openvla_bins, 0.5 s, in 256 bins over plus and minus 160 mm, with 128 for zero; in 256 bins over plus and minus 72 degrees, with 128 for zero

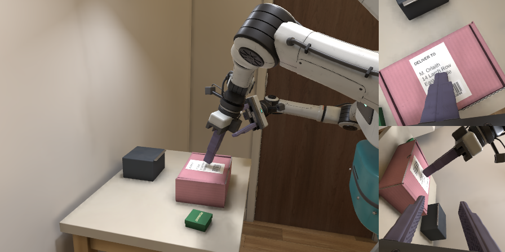R 156 -3 1040, -70 34 -62, -37 -92 -8, 60. L 60 101 899, -31 85 43, 53 -22 82, 0. Base. Camera 1258, 2 -96 -27

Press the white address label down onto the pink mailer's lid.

128 128 128 128 128 128 121 145 141 128 128 128 128 0 128 128 128
